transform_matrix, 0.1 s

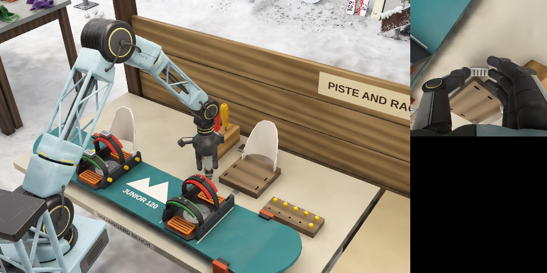R 673 -231 59, 0 0 -100, 90 43 0, 38, tips 0 -30 175, 30 26 177, 0 31 178, -30 27 177. Base. Camera -652 -810 1239, 75 33 -58, 36 -93 -6
matrix: -0.432 0.902 -0.004 0.673 0.902 0.432 0.005 -0.231 0.006 -0.001 -1.000 0.059; gripper: 0.038; thumb: 0.000 -0.030 0.175; index: 0.030 0.026 0.177; middle: 0.000 0.031 0.178; ring: -0.030 0.027 0.177
base: 0.000 0.000 0.000

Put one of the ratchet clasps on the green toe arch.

matrix: -0.524 0.852 -0.004 0.638 0.852 0.524 0.004 -0.234 0.006 -0.001 -1.000 0.109; gripper: 0.023; thumb: 0.000 -0.026 0.174; middle: 0.000 0.024 0.176
base: 0.000 0.000 -0.001
